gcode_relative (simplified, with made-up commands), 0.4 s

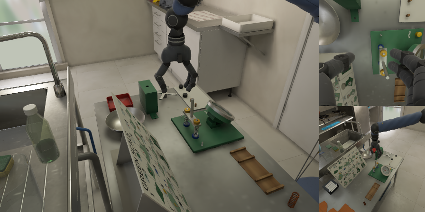R 842 -338 201, 0 1 -100, -100 10 0, 73, tips 0 -48 176, 15 47 178, -15 48 178. Base. Camera 1150 414 650, -25 -79 -55, -95 32 -3

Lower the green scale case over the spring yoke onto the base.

G91 G1 X30.9 Y-87.0 Z-7.8 A0.0 B0.2 C3.1 S73.5
